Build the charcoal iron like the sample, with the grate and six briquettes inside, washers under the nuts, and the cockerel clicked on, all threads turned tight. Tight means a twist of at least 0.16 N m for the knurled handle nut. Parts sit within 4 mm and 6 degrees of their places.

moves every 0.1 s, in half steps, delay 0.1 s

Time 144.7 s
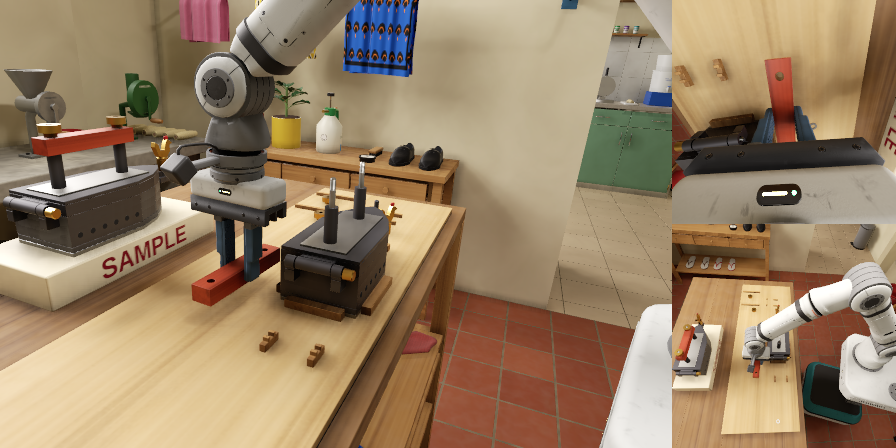C520 R476567384500600500410500544027e546450360

R532414516500498500500
R550418527
R563424533500496500500
R565430534500496498500
R562440531
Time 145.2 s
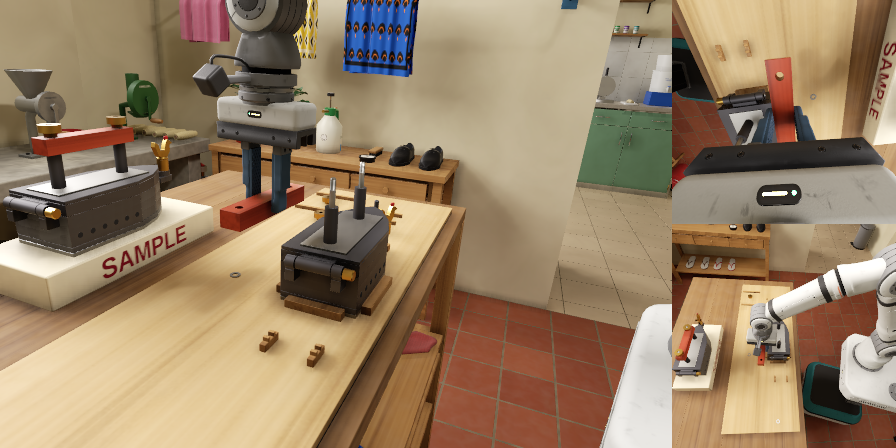C520 R486545389500600500410500543027e561439358

R552450527500498498500
R541464521
R532474516500498500500
R532482516500498500500
R533488518
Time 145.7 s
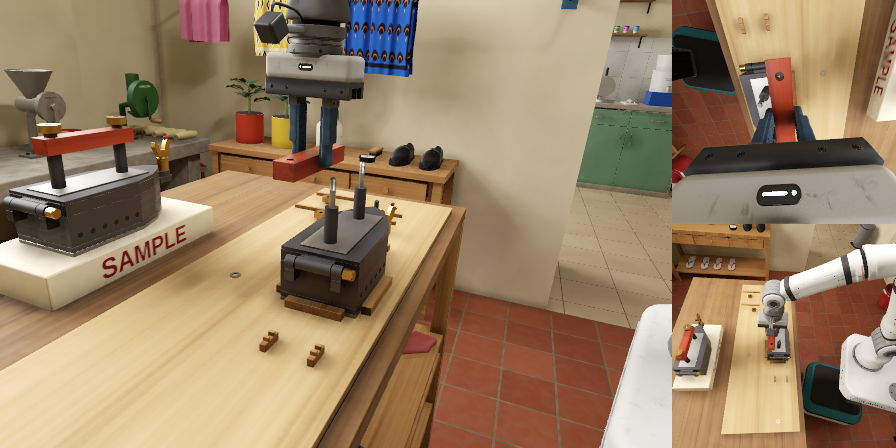C520 R498533395500600500409500541027e573433356

R531490518500498500500
R530494515
R532498516500498498500
R533502518
R524508512
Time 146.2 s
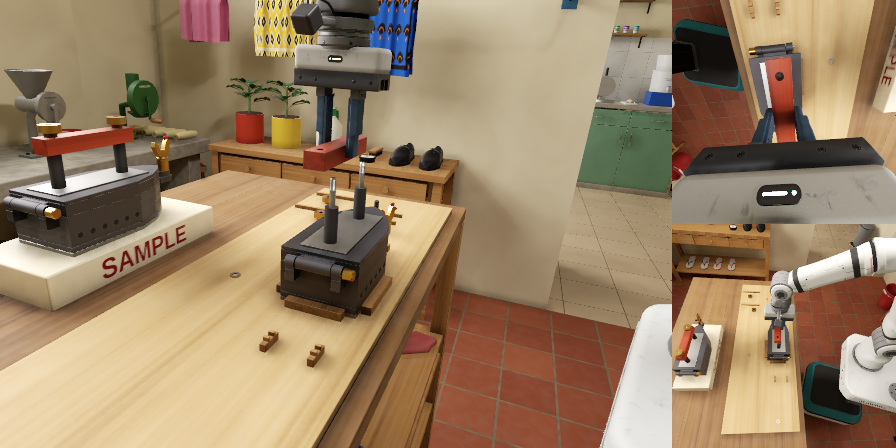C520 R507531399500600500408500539027e578431356

R511512506
hold
hold
R502500500
hold
